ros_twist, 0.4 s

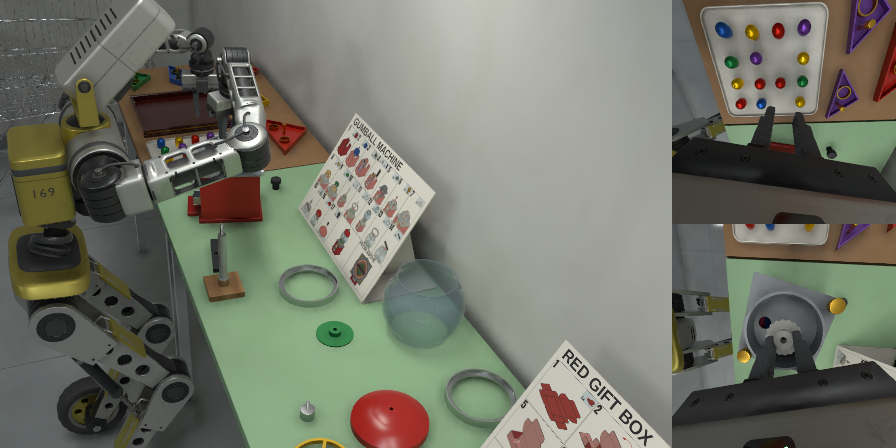R 379 91 218, -5 20 -98, 96 28 0, 24. L 379 363 157, 0 0 -100, 97 -26 0, 26. Base. Camera -31 -1518 1024, 34 77 -54, 92 -38 5

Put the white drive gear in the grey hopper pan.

right_twist: {linear: {x: 0.000, y: 0.000, z: -0.016}, angular: {x: 0.00, y: 0.00, z: 0.00}}
right_gripper: {position: 0.014}
left_twist: {linear: {x: 0.000, y: 0.000, z: 0.000}, angular: {x: 0.00, y: 0.00, z: 0.00}}
left_gripper: {position: 0.026}
cmd_vel: {linear: {x: 0.000, y: 0.000}, angular: {z: 0.000}}
